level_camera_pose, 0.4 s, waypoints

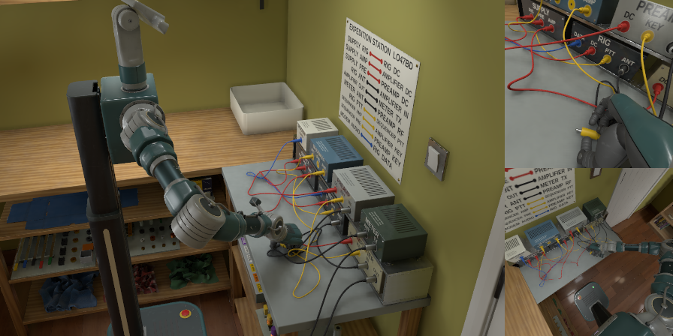R 82 1034 1258, -17 94 30, 87 0 49, 10, tips 17 29 107, 17 65 108, 6 43 74, -10 40 66, -21 39 60. Base. Camera 1031, -1 51 86, 100 1 0
R521759565483594530587500549010t500500500i500500500m500500500r500500500l500500500 B500500500

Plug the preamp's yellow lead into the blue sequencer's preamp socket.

R520759565483594530587500549011t499499500
